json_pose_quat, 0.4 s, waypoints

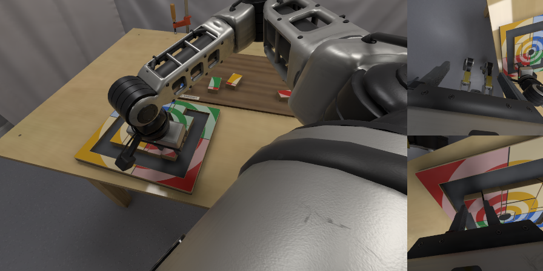R 339 -180 810, 12 -23 -97, 89 46 0, 38. L 388 112 1068, 0 0 -100, 0 -100 0, 110. Base. Head -46 52. Camera 93 -54 1193, 43 -45 -78, -72 -70 0
{"right": {"position": [0.339, -0.180, 0.810], "rotation": [0.112, 0.515, 0.847, -0.069], "gripper": 0.038}, "left": {"position": [0.388, 0.112, 1.068], "rotation": [0.000, 1.000, 0.001, 0.000], "gripper": 0.110}, "base": [0.000, 0.000, 0.000], "head": [-0.798, 0.900]}

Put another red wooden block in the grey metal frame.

{"right": {"position": [0.343, -0.181, 0.805], "rotation": [0.111, 0.515, 0.847, -0.068], "gripper": 0.028}, "head": [-0.796, 0.899]}
